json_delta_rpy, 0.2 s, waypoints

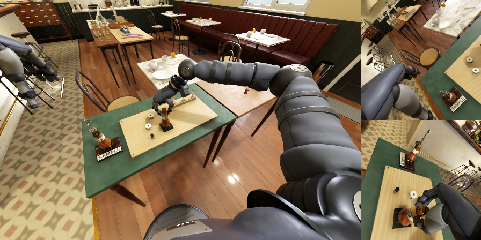R 539 -74 941, 0 0 -100, 25 97 0, 20, tips 14 29 124, 24 62 126, 7 65 125, -10 43 56, -22 42 51. L 468 217 1173, 0 0 -100, -100 0 0, 96, tips 15 12 123, 21 -106 124, 4 -106 125, -13 -107 122, -28 -104 102. Base. Camera 125 -24 1338, 64 -20 -74, -30 -95 0

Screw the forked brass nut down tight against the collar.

{"right": {"position": {"x": -0.8, "y": 0.7, "z": 0.9}, "rotation": {"roll": 0.0, "pitch": 0.0, "yaw": -18.4}, "grip": 0.06, "thumb": {"thumb_x": 2.2, "thumb_y": 14.0, "thumb_z": -3.7}, "index": {"index_x": -1.2, "index_y": -6.1, "index_z": -1.6}, "middle": {"middle_x": -1.0, "middle_y": -8.1, "middle_z": -3.1}, "ring": {"ring_x": -0.5, "ring_y": -0.4, "ring_z": -0.3}, "little": {"little_x": 0.5, "little_y": -0.4, "little_z": 0.4}}, "left": {"position": {"x": 0.1, "y": 0.4, "z": 0.2}}}
